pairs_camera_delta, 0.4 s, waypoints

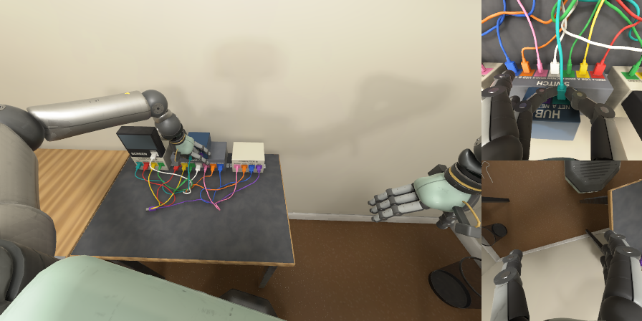R 414 137 447, 0 67 74, -97 -19 17, 126, tips 0 -75 145, 23 74 147, 0 74 147, -23 74 147. L -219 -15 787, 5 43 90, -99 -6 9, 8, tips 0 13 143, 23 -79 145, 0 -12 146, -23 -78 144. Base. Camera 701, 0 -67 -74

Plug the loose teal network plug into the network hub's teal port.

R: position x=+1 y=+0 z=+1 rotation rx=-0.1 ry=+0.0 rz=+0.0 index index_x=+0 index_y=+0 index_z=+0 middle middle_x=+0 middle_y=+0 middle_z=+0 ring ring_x=+0 ring_y=+0 ring_z=+0 | L: position x=+1 y=-10 z=+9 rotation rx=+1.1 ry=-0.2 rz=+0.0 grip=-8 thumb thumb_x=+0 thumb_y=-29 thumb_z=-18 index index_x=+0 index_y=+1 index_z=+0 middle middle_x=+0 middle_y=+44 middle_z=-32 ring ring_x=+0 ring_y=+0 ring_z=+0 | base forward=+0 left=+0 turn_left=+0.0
